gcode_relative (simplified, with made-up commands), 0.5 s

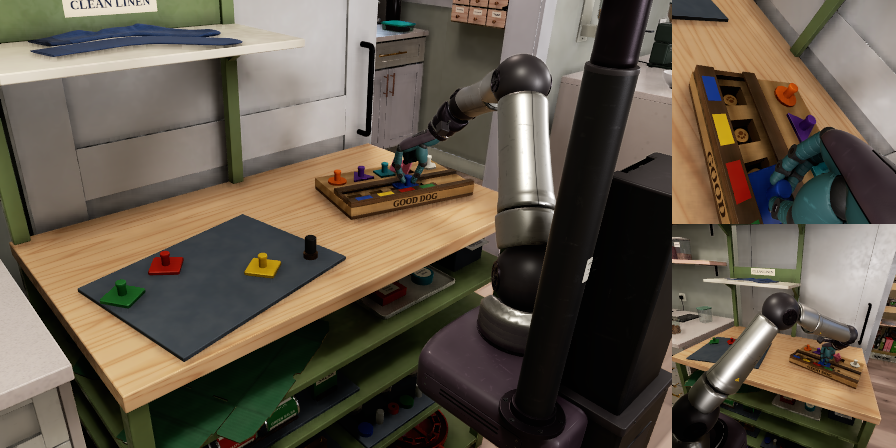R 588 -297 64, 2 2 -100, 89 45 2, 8, tips 14 36 124, 24 59 125, 6 59 124, -10 43 56, -22 41 51. Base. Camera -322 758 625, 67 -59 -45, -66 -75 2

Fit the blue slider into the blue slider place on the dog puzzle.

G91 G1 X23.0 Y88.0 Z0.1 A0.0 B0.0 C0.0 S0.0
M100 (thumb) -0.5 -5.3 1.6
M100 (index) 0.8 2.7 1.4
M100 (middle) 1.2 2.8 1.2
